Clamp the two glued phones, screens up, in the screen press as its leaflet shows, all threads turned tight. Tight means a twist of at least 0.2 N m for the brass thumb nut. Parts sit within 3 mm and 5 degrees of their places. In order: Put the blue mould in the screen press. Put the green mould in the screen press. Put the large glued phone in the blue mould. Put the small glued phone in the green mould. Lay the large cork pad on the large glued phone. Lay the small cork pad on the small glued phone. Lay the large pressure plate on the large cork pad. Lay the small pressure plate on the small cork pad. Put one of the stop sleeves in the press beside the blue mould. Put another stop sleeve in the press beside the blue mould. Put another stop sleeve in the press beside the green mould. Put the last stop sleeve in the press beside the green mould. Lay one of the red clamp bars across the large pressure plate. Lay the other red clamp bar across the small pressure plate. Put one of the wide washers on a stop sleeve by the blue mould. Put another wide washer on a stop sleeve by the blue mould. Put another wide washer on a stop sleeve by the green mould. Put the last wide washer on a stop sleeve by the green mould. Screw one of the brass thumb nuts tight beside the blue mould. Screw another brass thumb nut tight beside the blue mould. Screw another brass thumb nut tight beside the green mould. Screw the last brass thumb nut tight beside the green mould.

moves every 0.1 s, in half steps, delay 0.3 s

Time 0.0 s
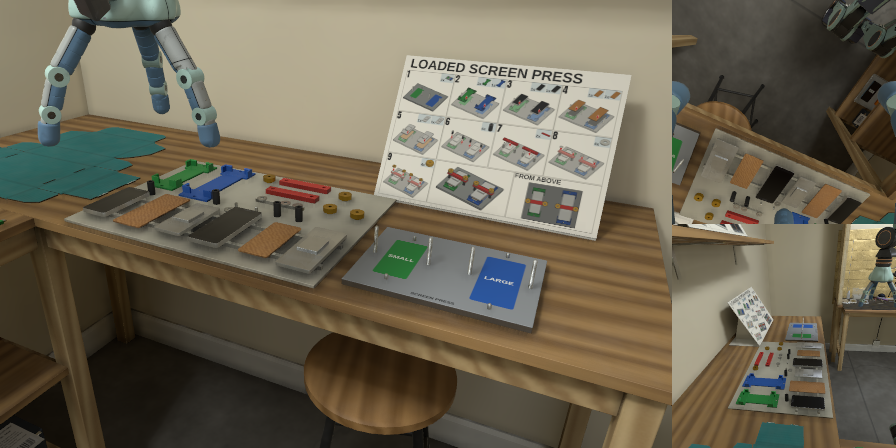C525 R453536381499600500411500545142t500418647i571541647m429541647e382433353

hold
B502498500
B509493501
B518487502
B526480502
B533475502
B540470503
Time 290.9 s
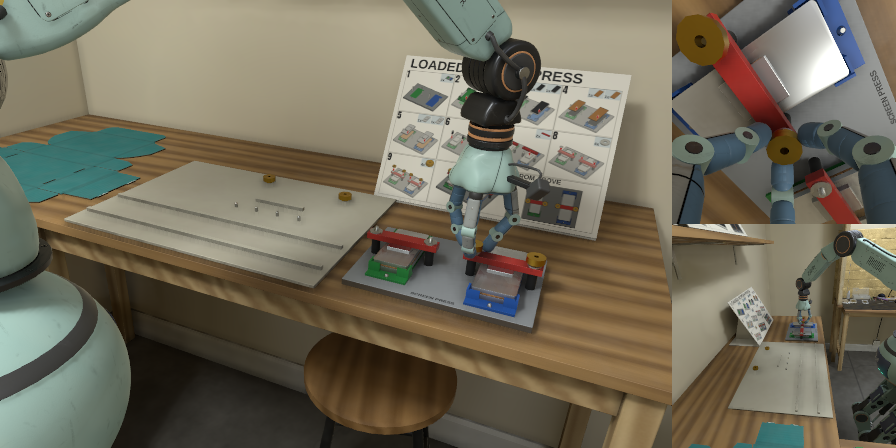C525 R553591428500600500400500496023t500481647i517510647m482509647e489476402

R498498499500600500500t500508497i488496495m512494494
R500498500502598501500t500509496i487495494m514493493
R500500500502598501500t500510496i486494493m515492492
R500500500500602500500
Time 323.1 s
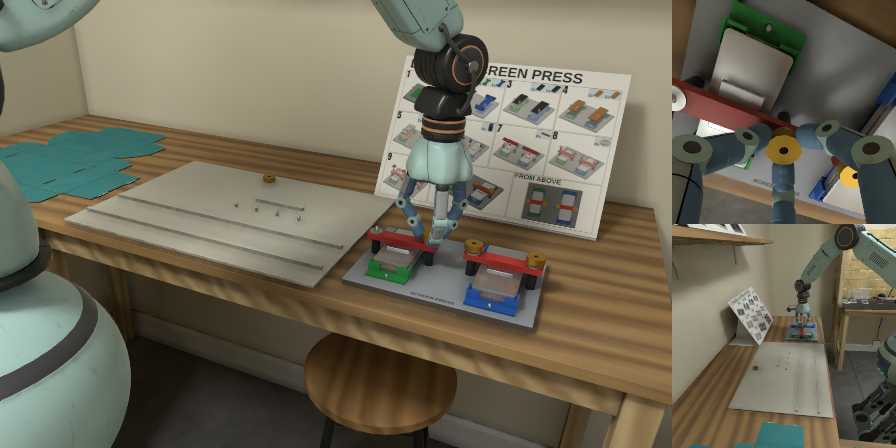C525 R539590435500600500580500440022t500481646i516509646m483509646e481470406

R500498500500612500500
R500498500500610500500i488494494m514494494
R500498500500610500500t500507497i491496495m510496495
R500498500500610500500t500502499i497498499m504498499
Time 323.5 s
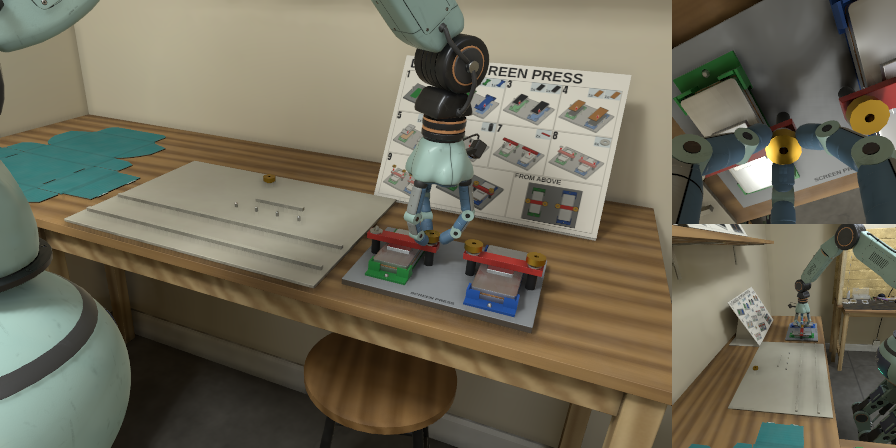C525 R539590435500600500509500400022t500481646i516509646m483509646e481470406

R500498500500602500500t500499500i501500500m499500500
R501498498500566500500t500497500i502501500m497501500
R500498500500524500500t500497500i502502500
R500500500m498500499
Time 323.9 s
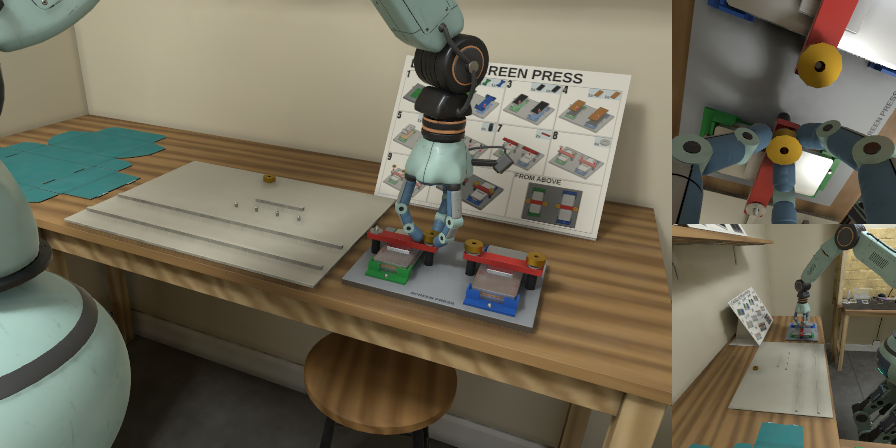C525 R539590435500600500434500425023t500481646i517510646m483510647e481470406

hold
R500502500500498500500t500499500i502501500m499501500
R500502500500484500500t500499500m499501500
R498502499500464500500t500498500
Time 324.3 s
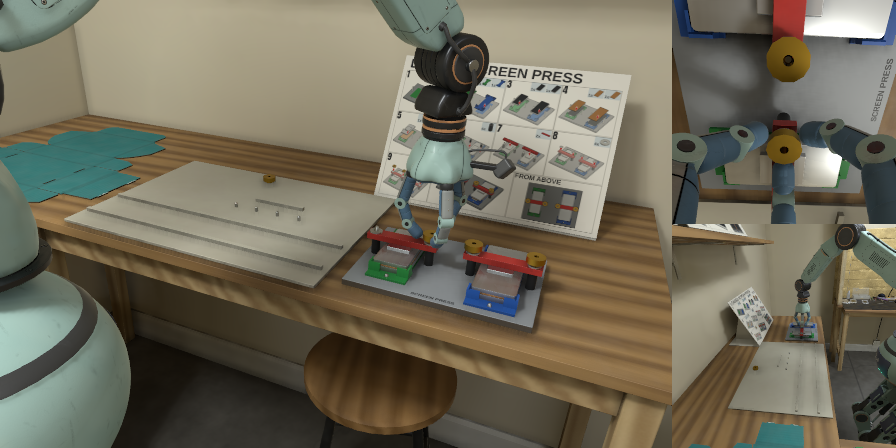C525 R539590435500600500421500439029t500478646i519511646m480511646e481469406

R498500499500434500500m499501500
R500500500500408500500
R500500500500396500500
R500500500500392500500
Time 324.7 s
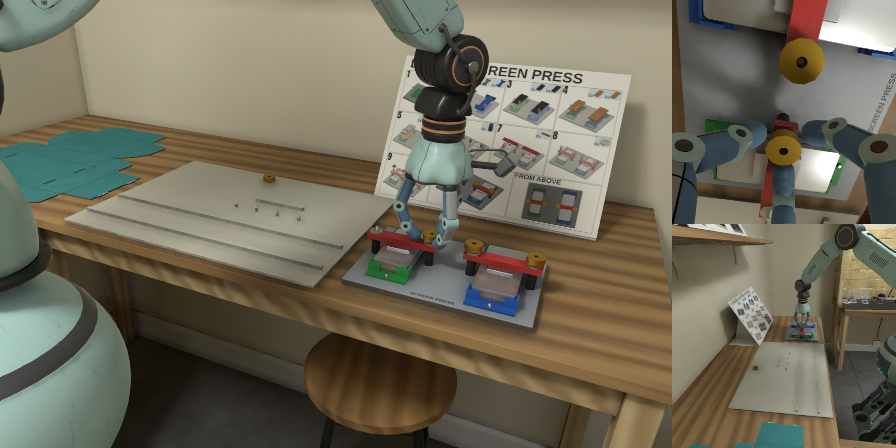C525 R539590435500600500434500425032t500476646i520512646m479511646e481470406

R500500500500392500500
R500500500500390500500
R500500500500392500500
R500500500500394500500
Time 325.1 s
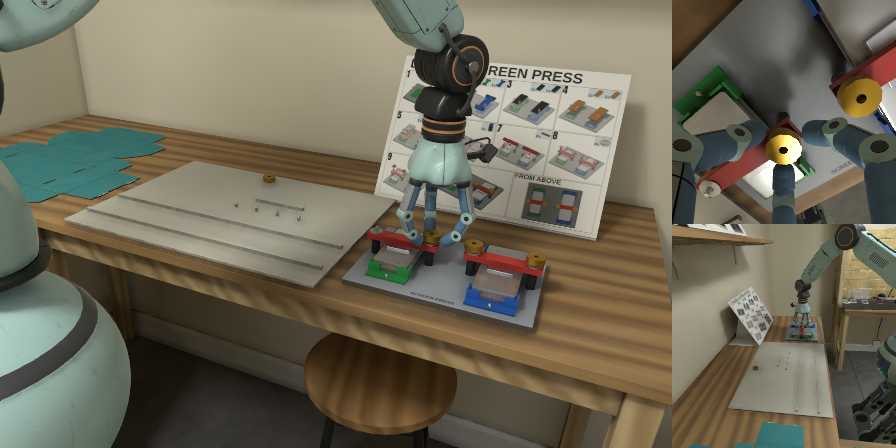C525 R539590435500600500505500400033t500475646i521512646m479512646e481470406

R500500500498392499500
R500500500498390499500
R500500500500392500500
R500500500500394500500
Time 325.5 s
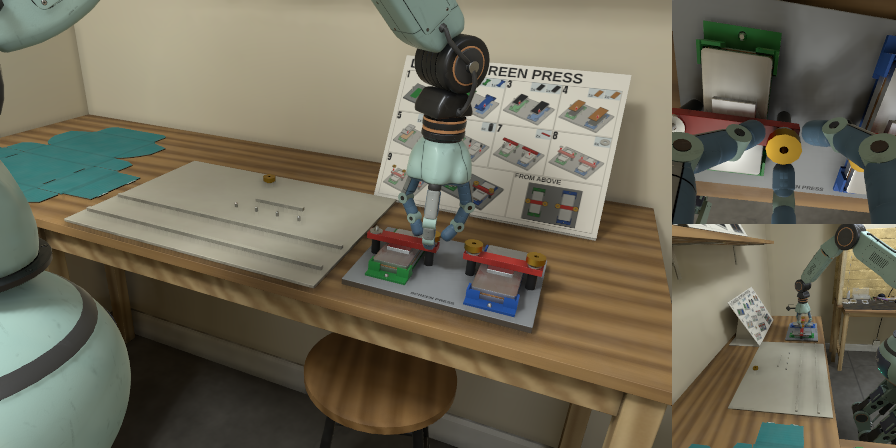C525 R539590435500600500576500435033t500475646i521512646m479512646e481470406

R500500500500392500500
R500500500500392500500
R500500500500392500500
R500500500500390500500
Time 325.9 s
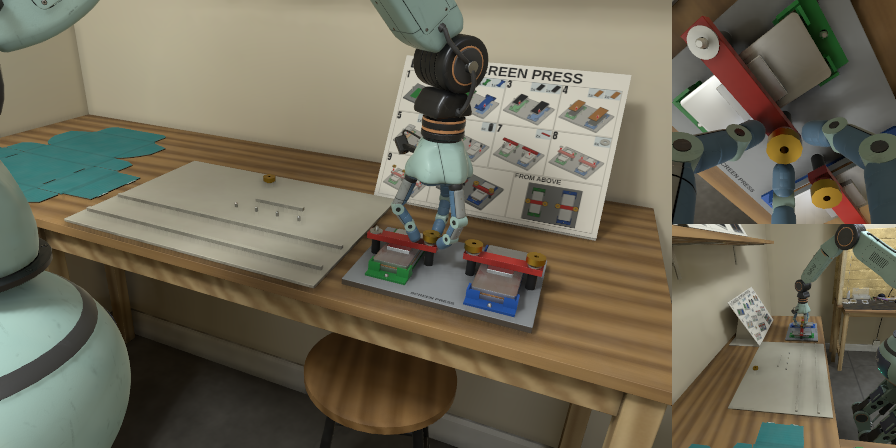C525 R539590435500600500599500510033t500475646i521512646m479512646e481470406

R500500500498392499500
R500500500498392499500
R500500500500392500500
R502500501500390500500
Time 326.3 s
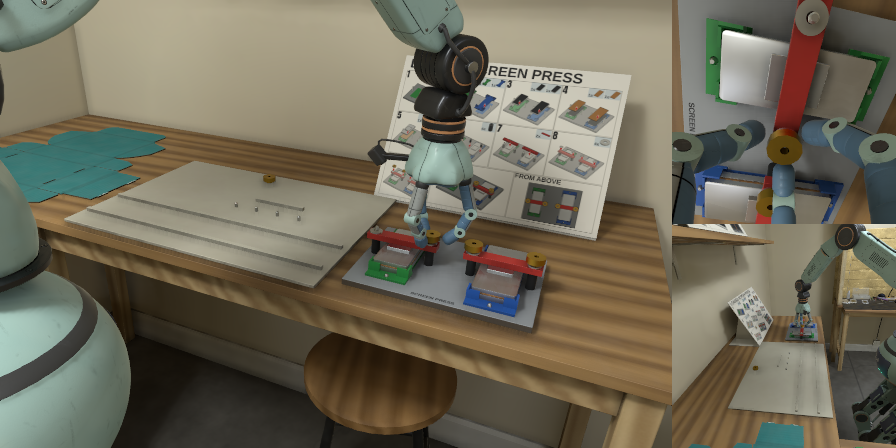C525 R539590435500600500561500579033t500475646i521512646m479512646e481469406

R500500500498390499500
R500500500498390499500
R500500500500392500500
R500500500500392500500
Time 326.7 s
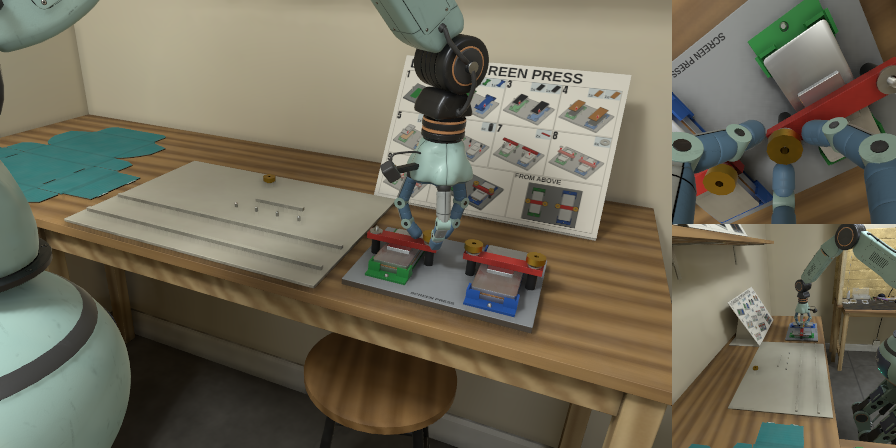C525 R539590435500600500485500599033t500475646i521512646m479512646e481470406

R500500500500392500500
R500500500498392499500t500504500i496498500m504498500
R500502500498392499500
R500500500500400500500i496498500
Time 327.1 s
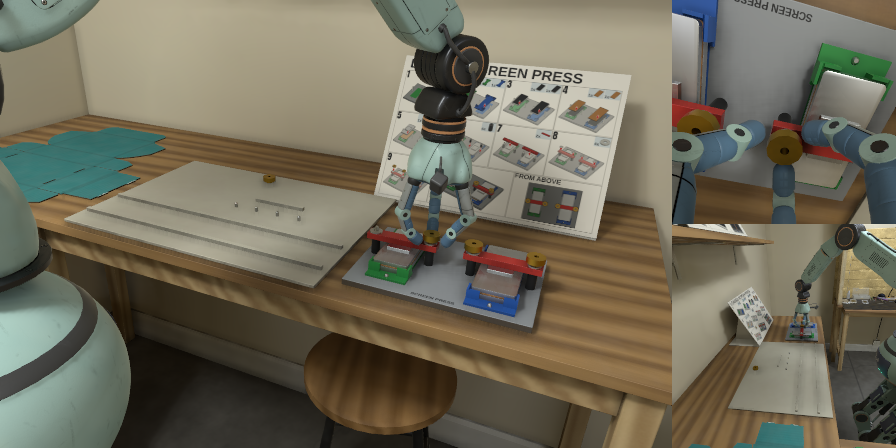C525 R539590435500600500418500558033t500475646i521512646m479512646e481470406

R500500500500438500500t500504500i496497500m504498500
Rt500504500i500499500m500501500
Rt500502500
R500500500500508500500t500503498i494496497m506497497
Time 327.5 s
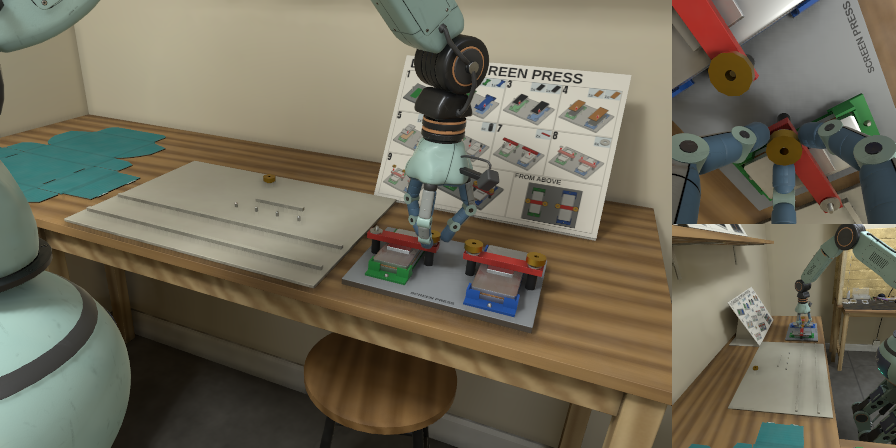C525 R539591435500600500401500487026t500479646i518511647m482510646e481470406

R500500500500546500500t500506497i488493494m511493495
R500500500500586500500t500510495i485491492m515491493
R500500500502606501500t500509496i485493493
R500500500502610501500m512492494
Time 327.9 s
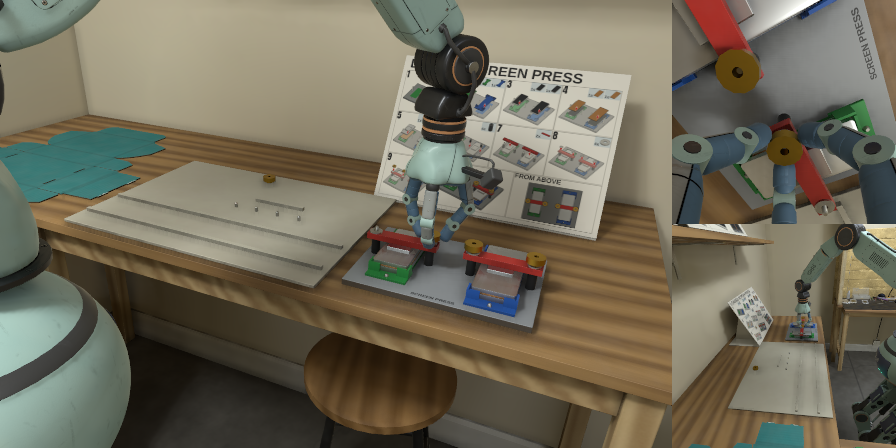C525 R539591435500600500401500489024t500481646i517510647m482510646e481470406

R500500500500612500500i485495493
R500500500500610500500m511491494
R500498500500610500500
R500498500500612500500
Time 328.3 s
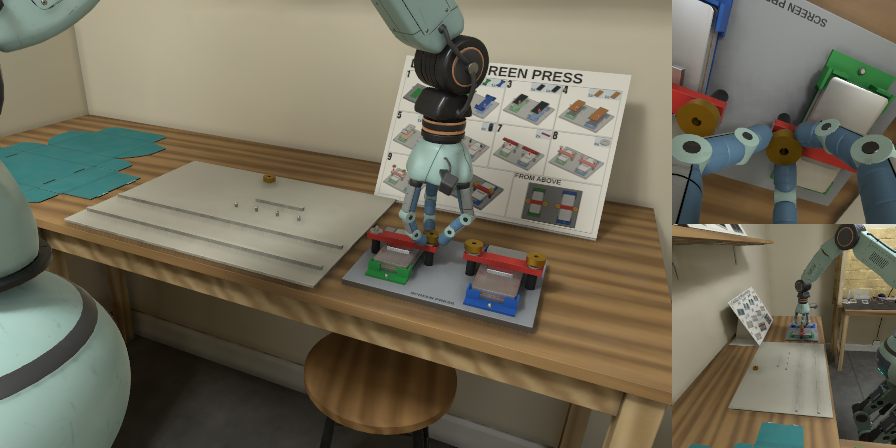C525 R539591435500600500422500563022t500481646i517508646m484510646e481470406

R500500500502610501500
R500500500502610501500
R500500500500610500500
R500500500500612500500
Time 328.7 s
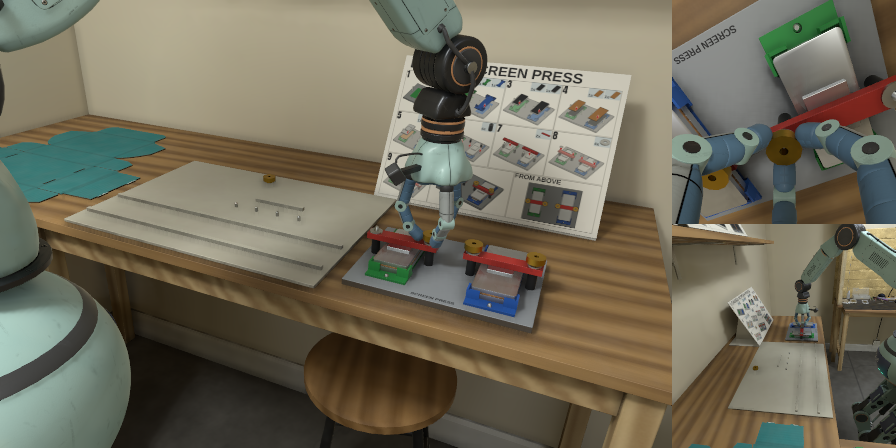C525 R539591435500600500494500600022t500481646i516509646m484510646e481470406

R500498500502612501500i485496493m511491494
R501498498502612501500
R501500498500612500500
R500500500500610500500
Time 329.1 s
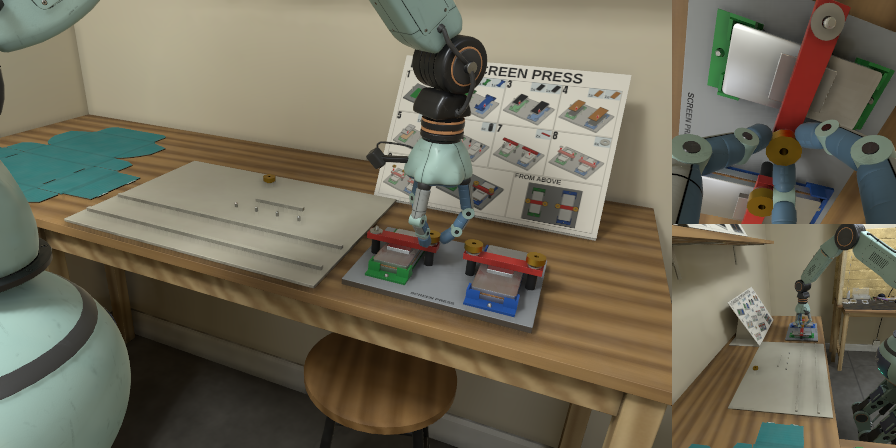C525 R539591435500600500569500573022t500481646i516509646m484510646e481470406

R500498500500612500500
R501498498502610501500
R501500498502610501500
R500498500500610500500
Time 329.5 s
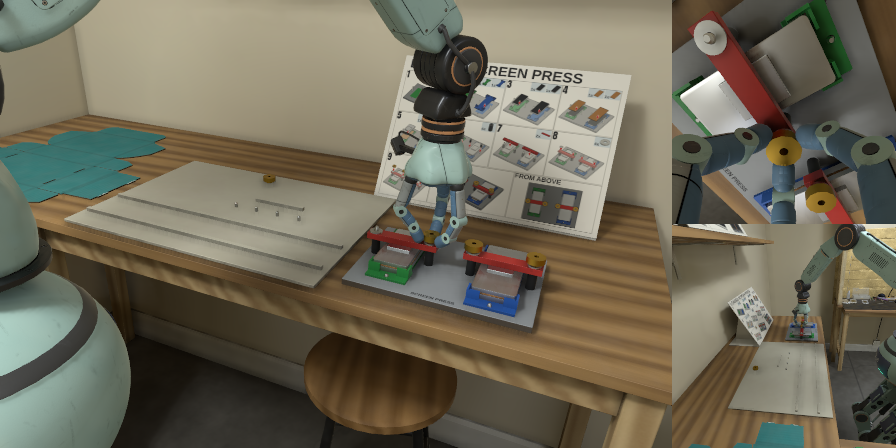C525 R539591435500600500600500498022t500481646i516510646m483509646e481470406

R500498500500612500500
R500498500500612500500
R498498499500612500500
R498500499500612500500
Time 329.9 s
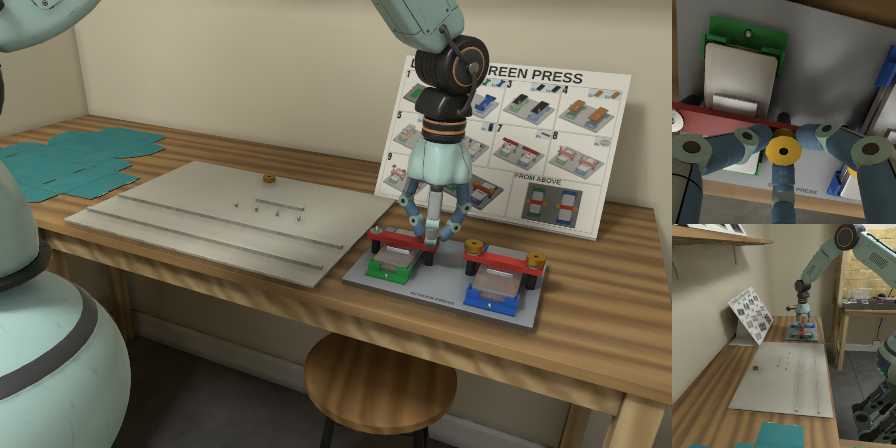C525 R539591435500600500566500425022t500481646i516510646m483509646e482470406

R500498500500612500500
R500498500500608500500t500507497i489496495m509494495
R500498500500610500500t500502499i496499499m503498499
R500498500500604500500t500499500i501500500m499500500
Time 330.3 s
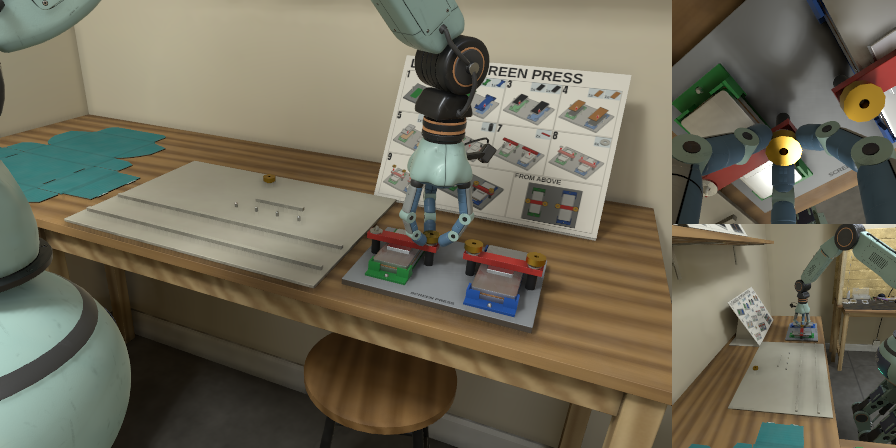C525 R539591435500600500489500401022t500481646i516510646m483509646e482470406

R500498500500564500500t500497500i503502500m497501500
R500500500501522498500t500497500m497501500
Rt500497500
R498500499500500500500i502501500
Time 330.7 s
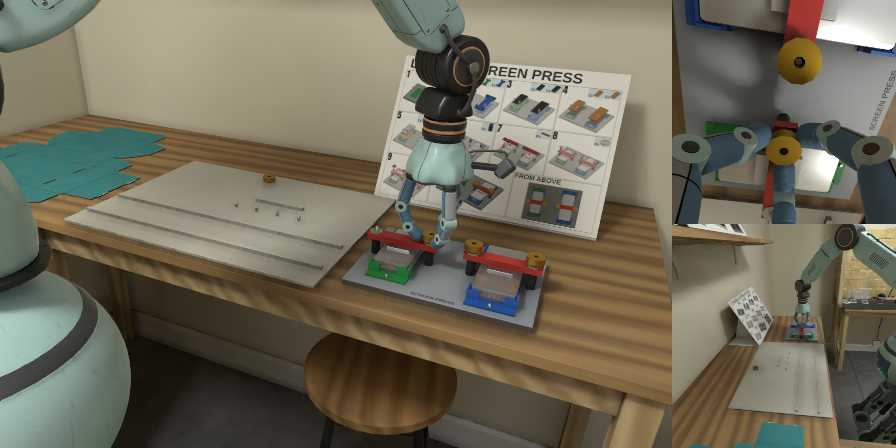C525 R539591435500600500423500436024t500480646i517510647m482510647e482470406

R500500500499492502500i502501500m499501500
R500500500500454500500t500499500
R500500500500414500500i502500500
R500500500500398500500t500499501
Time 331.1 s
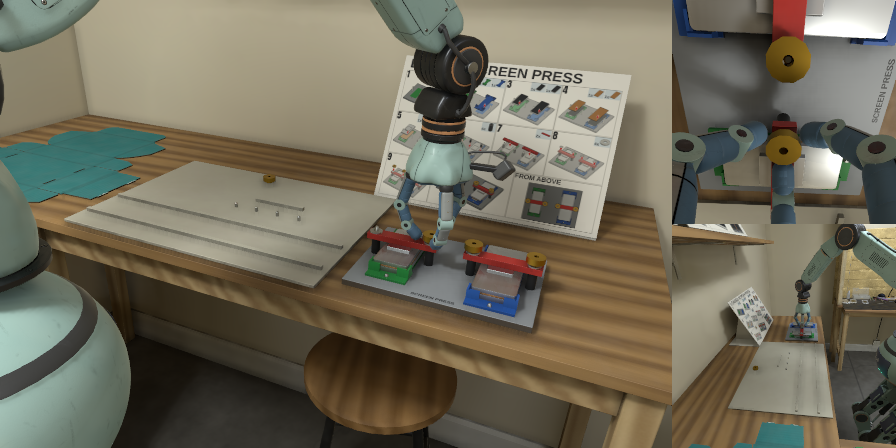C525 R539591435500600500421500439030t500477646i519512646m480511647e481469406

R500500500500394500500
R500500500498394499500m500501500
R500500500498394499500
R500500500500392500500
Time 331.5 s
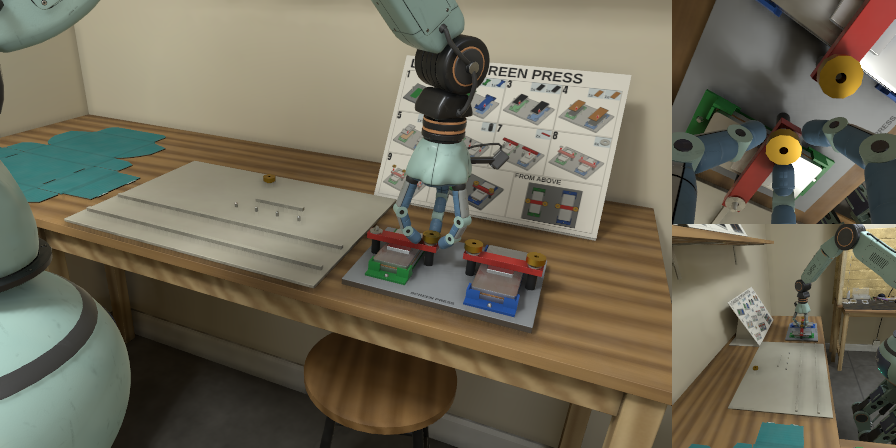C525 R539591435500600500472500404032t500476646i521512646m479512647e482470406

R500500500500392500500
R500500500500392500500
R500500500500394500500
R500500500500392500500
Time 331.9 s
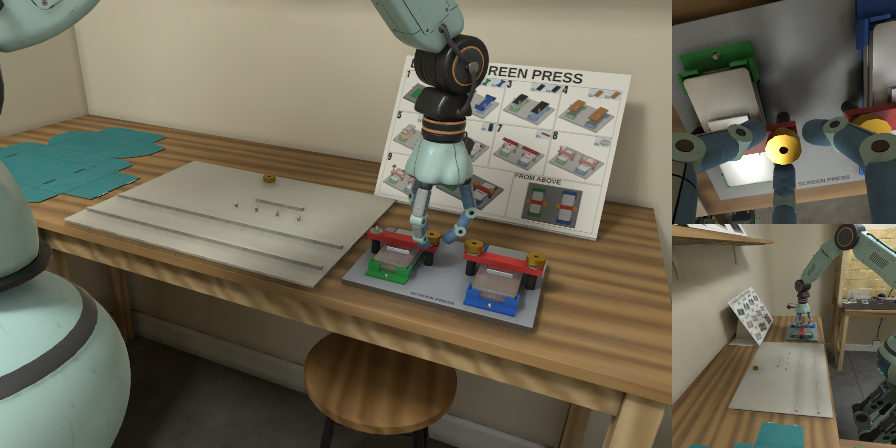C525 R539591435500600500550500413033t500476647i521512646m479512647e481470406

R500500500500392500500
R500500500500392500500
R500500500500394500500
R500500500498392499500
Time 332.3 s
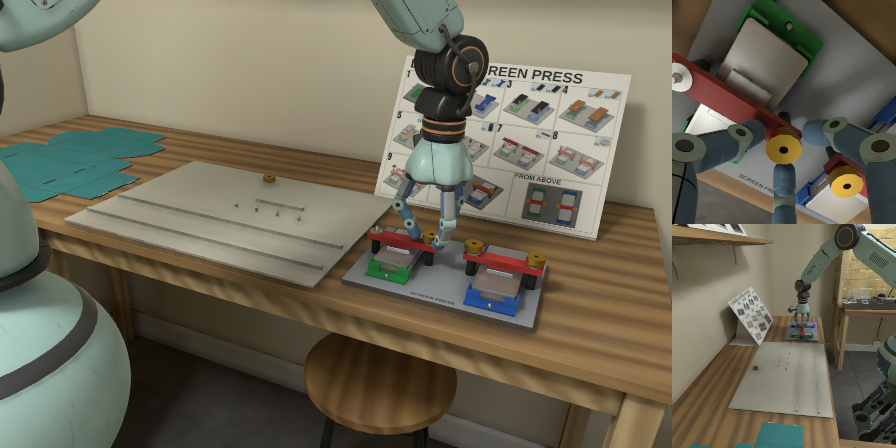C525 R539591435500600500597500476033t500476647i521512646m479512647e481470406

R500500500498390499500
R500500500500392500500
R500500500500392500500
R500500500500394500500
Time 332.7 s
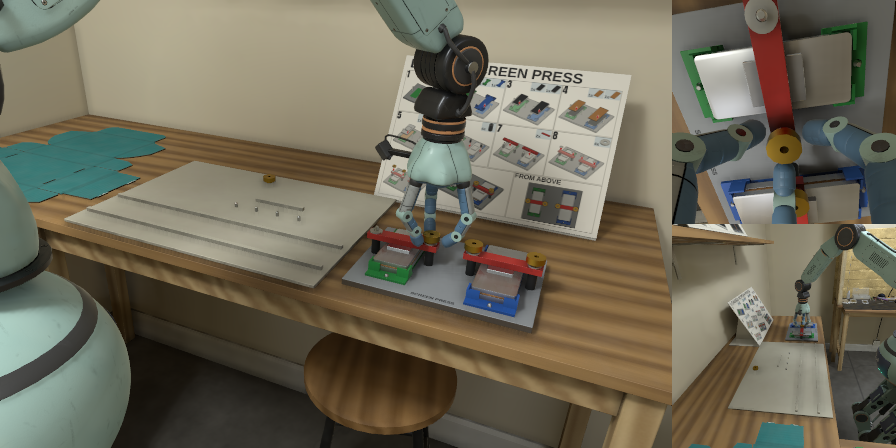C525 R539591435500600500584500554033t500476647i521512646m479512647e481470406

R500500500498394499500
R500500500498392499500
R500500500500392500500
R500500500500394500500
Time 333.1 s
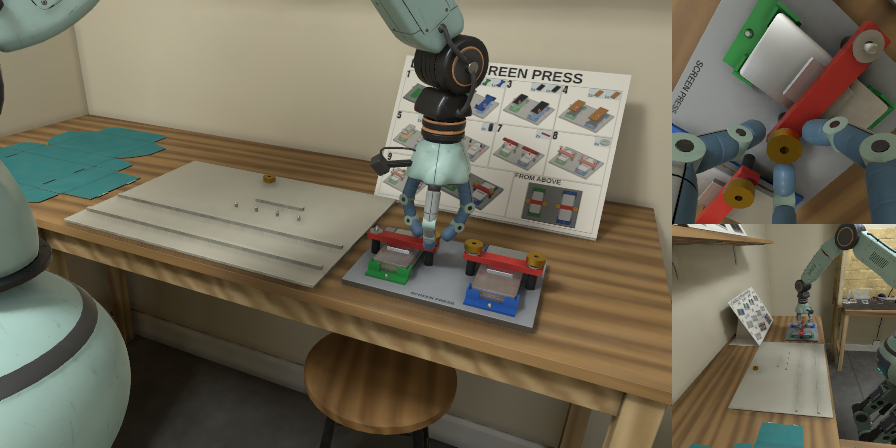C525 R539591435500600500520500598033t500476647i521512646m479512647e481470406

R500502500498392499500
R500500500498392499500
R500500500500390500500t500506500i496498500m504497500
R500500500500392500500
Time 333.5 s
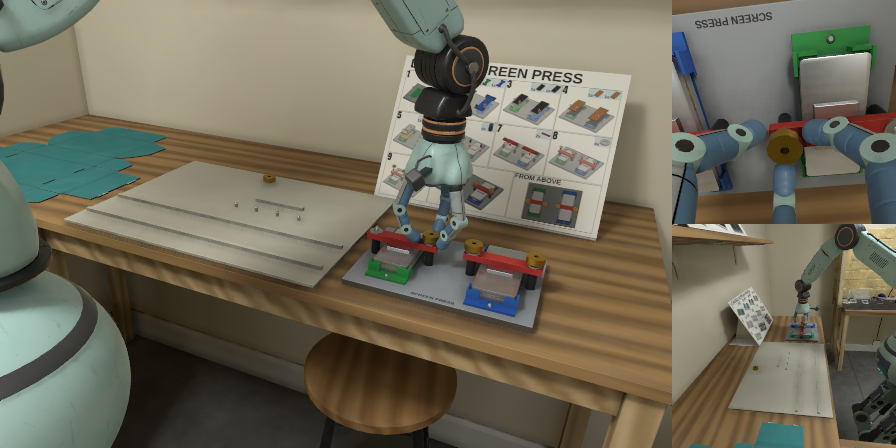C525 R539591435500600500443500582033t500476647i521512646m479512647e481470406

R500500500500400500500t500506500i496498500m504497500
R500500500500438500500i496498500m505497500
R500500500500476500500t500501499i496498500m501500500
Rt500503499i498499499m503499499
